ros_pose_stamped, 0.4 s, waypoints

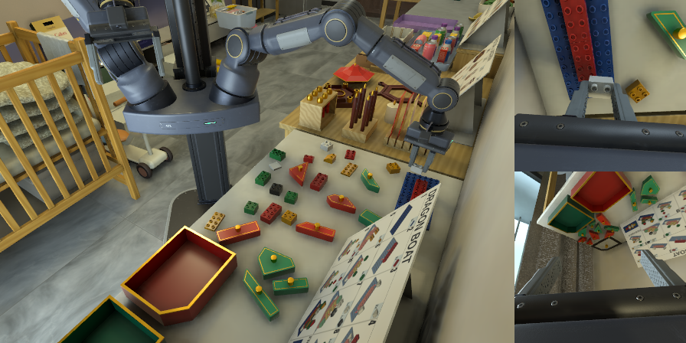R 494 -51 437, 63 12 -77, -19 98 0, 110. L 423 673 79, 0 -1 -100, -72 -69 0, 30. Base. Camera 1154 158 692, -78 4 -63, 8 100 -3
right_pose: {position: {x: 0.4937, y: -0.0512, z: 0.4370}, orientation: {x: -0.091, y: 0.936, z: 0.031, w: 0.337}}
right_gripper: {position: 0.1100}
left_pose: {position: {x: 0.4233, y: 0.6730, z: 0.0790}, orientation: {x: 0.919, y: -0.393, z: 0.002, w: 0.003}}
left_gripper: {position: 0.0304}
base: {forward: 0.0000, left: 0.0000, turn_left: 0.000}

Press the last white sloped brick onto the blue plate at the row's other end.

right_pose: {position: {x: 0.4937, y: -0.0515, z: 0.4370}, orientation: {x: -0.091, y: 0.937, z: 0.031, w: 0.337}}
left_pose: {position: {x: 0.4253, y: 0.7012, z: 0.0532}, orientation: {x: 0.956, y: -0.295, z: 0.003, w: 0.000}}
left_gripper: {position: 0.0004}
base: {forward: 0.0001, left: 0.0000, turn_left: 0.000}
